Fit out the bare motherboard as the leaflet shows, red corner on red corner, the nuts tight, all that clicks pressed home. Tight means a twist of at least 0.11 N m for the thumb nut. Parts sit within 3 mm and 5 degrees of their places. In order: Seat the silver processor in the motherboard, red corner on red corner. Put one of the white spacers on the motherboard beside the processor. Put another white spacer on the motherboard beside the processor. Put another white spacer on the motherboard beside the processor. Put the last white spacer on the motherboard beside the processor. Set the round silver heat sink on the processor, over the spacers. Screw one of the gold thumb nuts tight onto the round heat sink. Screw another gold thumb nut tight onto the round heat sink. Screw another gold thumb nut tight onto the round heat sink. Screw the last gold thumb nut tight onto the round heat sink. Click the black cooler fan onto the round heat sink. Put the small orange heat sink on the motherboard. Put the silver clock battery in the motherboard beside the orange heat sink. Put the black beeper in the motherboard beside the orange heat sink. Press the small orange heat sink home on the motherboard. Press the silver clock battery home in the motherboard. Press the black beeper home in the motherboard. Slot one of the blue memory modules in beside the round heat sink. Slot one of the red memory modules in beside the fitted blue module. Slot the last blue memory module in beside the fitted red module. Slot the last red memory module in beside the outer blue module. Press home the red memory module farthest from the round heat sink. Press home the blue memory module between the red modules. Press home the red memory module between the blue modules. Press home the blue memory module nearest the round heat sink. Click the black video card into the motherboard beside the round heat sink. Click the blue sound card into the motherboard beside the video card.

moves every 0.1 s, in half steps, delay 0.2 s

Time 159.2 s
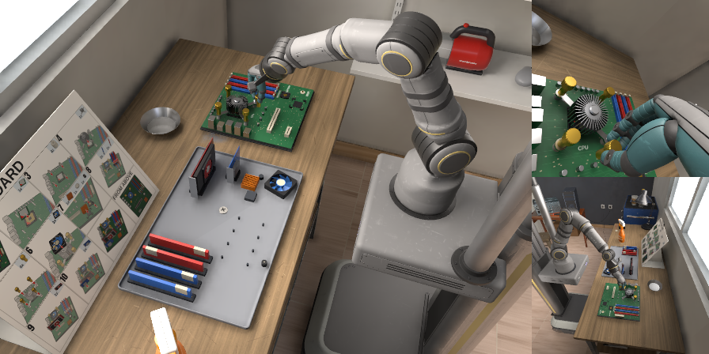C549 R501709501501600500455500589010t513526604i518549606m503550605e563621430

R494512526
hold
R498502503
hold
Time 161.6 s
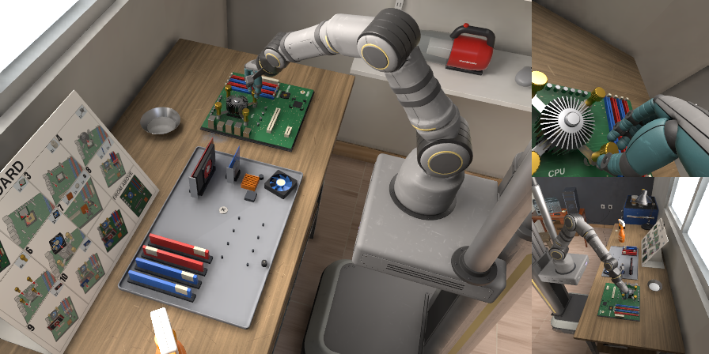C549 R499714512500600500453500588020t514518606i518550606m503551605e558626440

R475500460t499509498
R501498452t500510498
R528498456t500504499
R552498480i499500499
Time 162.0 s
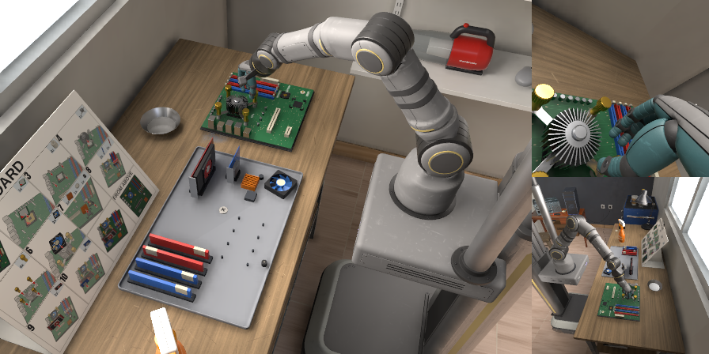C549 R495714511500600500453500588025t512518605i518555606m503556605e555627440

R559500507
R554502534m500496499
R538502550m500491498
R509502555t500500501m501492498
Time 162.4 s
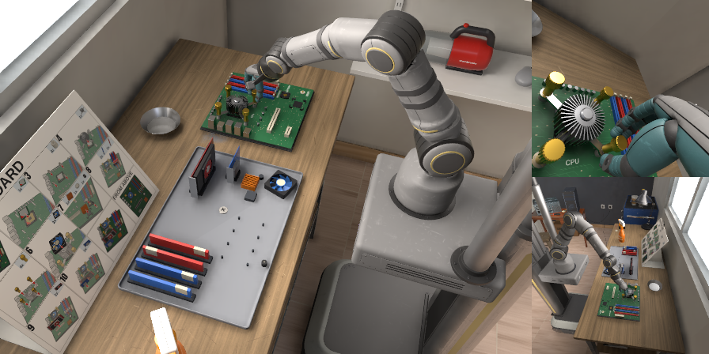C549 R500714507499600501453499588026t512522604i518559605m503564607e559624436

R475500546i499494499m500498499
R450500521i500498500m500501500
R440500495i500500501
R449500468
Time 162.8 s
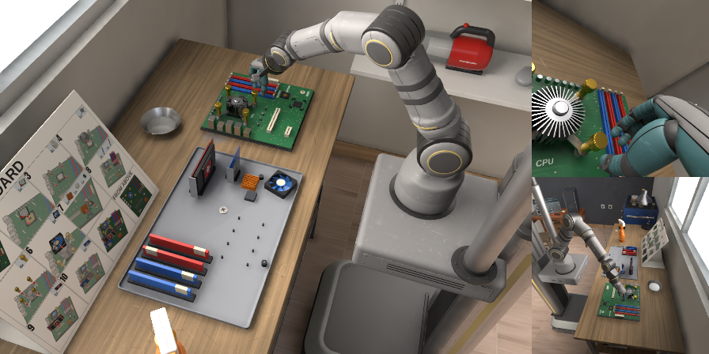C549 R502714513500600500453500588021t512522605i517557605m504555605e559625441

R463500448t506503499
R490498443t513505500
R520498454t513509499i500500499
R551498481t503503500
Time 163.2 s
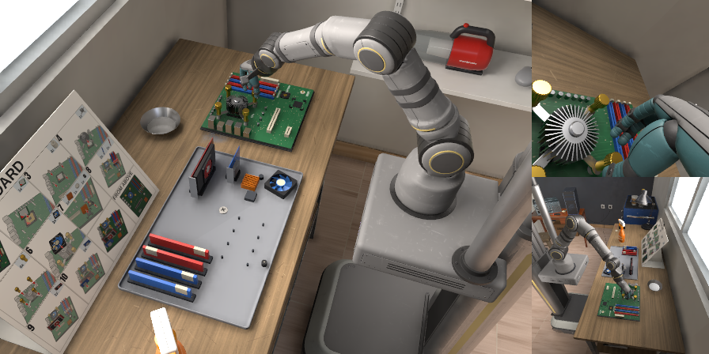C549 R495714510500600500453500588026t508518605i518557606m503557605e556627440

R561500506t499500500
R554502534
R538502550m499491498
R508502553m500492498
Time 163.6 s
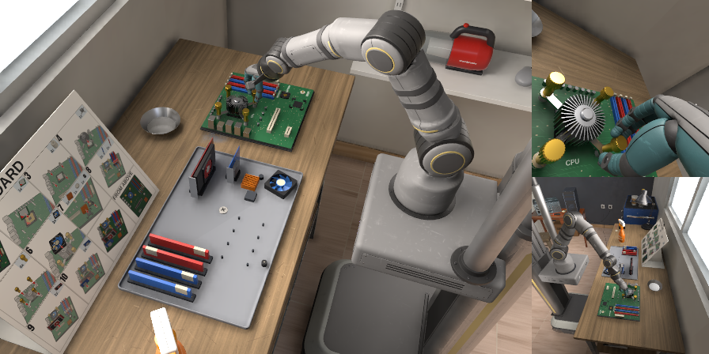C549 R500714507499600501453499588026t514523604i518559605m504564607e559624436

R473500545i499494499m500498499
R448500520i500498500m500501500
R440500495
R449500468i500501500
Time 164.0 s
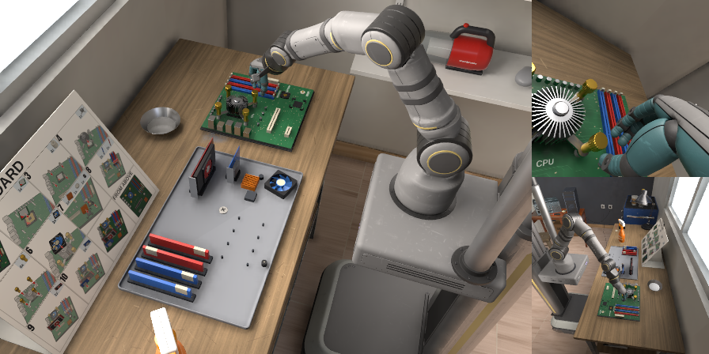C549 R502714513500600500453500588021t513522604i518557605m503555605e559625441

R465500449
R490498443t512507500
R524500456t510509500
R551500481t502503500
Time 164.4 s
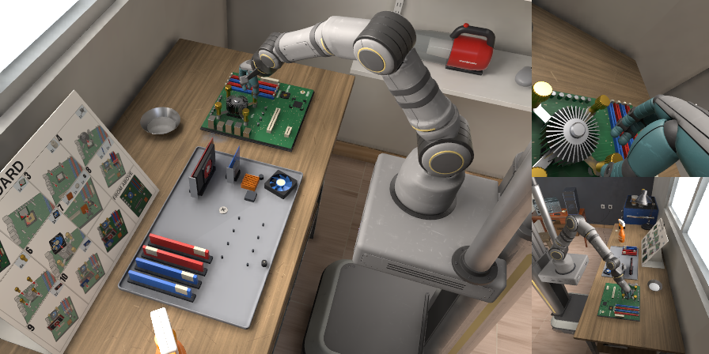C549 R495714510500600500453500588026t509518604i518557605m503557605e556627440

R561500506t499500500
R554502534m500496499
R538502550m499491498
R508502553i499494499m500492498
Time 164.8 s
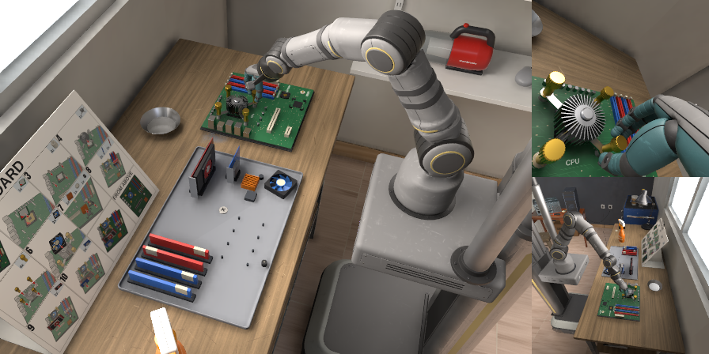C549 R500714507499600501453499588026t514523604i518559605m504564607e559624436

R473498545i499494500m500498500
R448500520i500498500m500501500
R440500495
R449500468
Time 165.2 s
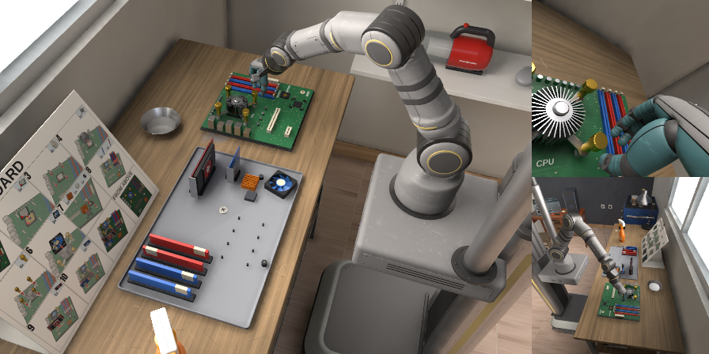C549 R501714514500600500453500588021t513522604i518556605m503555605e559625441

R465500449t506504500i500501500
R490498443t513507501m500500501
R522500455t510509500
R551498481t502503500
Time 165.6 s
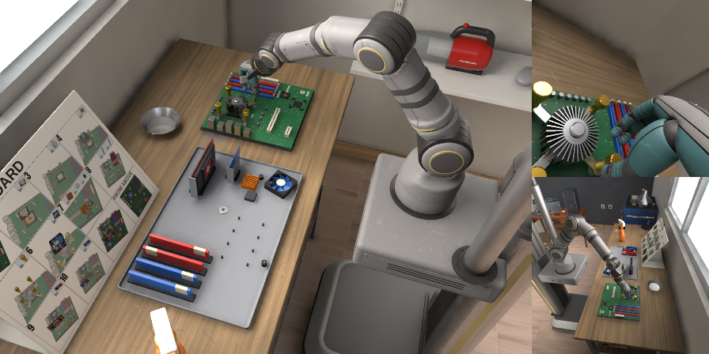C549 R496714511500600500453500588028t506516604i518556605m503557605e556627440

R560500508t499500500
R554502534t498499500m500496499
R538502550m499491497
R508502553i499495499m500492497
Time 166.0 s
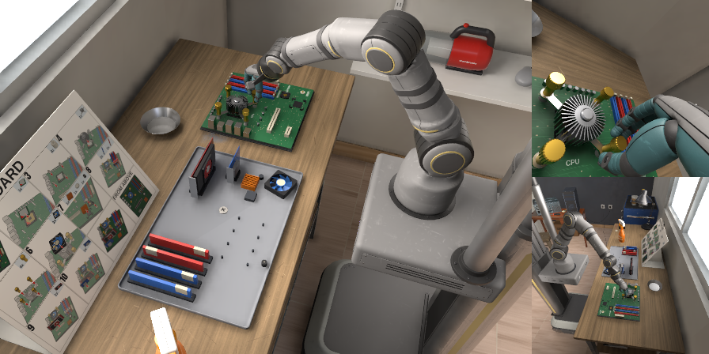C549 R500714507499600501453499588026t514523605i518559606m504564607e559624436

R473500545i499494499m500498499
R450500521i500498500m500501501
R440500495
R449498468
